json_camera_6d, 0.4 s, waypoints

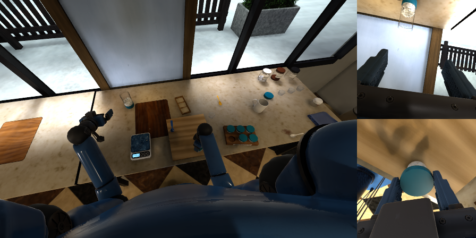R 134 178 856, 0 54 84, 57 -69 44, 56. L -422 -30 709, -15 -42 90, -98 16 -10, 94. Base. Head -10 57. Camera 894, 0 -54 -84
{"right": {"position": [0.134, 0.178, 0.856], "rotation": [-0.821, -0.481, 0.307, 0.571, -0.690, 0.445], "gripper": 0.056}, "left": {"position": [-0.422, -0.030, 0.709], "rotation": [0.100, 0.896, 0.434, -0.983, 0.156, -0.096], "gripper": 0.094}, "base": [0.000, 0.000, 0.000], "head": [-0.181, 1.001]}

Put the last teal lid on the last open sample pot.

{"right": {"position": [0.137, 0.188, 0.868], "rotation": [-0.821, -0.481, 0.308, 0.571, -0.691, 0.443], "gripper": 0.066}, "left": {"position": [-0.422, -0.030, 0.709], "rotation": [0.100, 0.896, 0.434, -0.983, 0.156, -0.097], "gripper": 0.094}, "base": [0.000, 0.001, 0.000], "head": [-0.181, 1.000]}
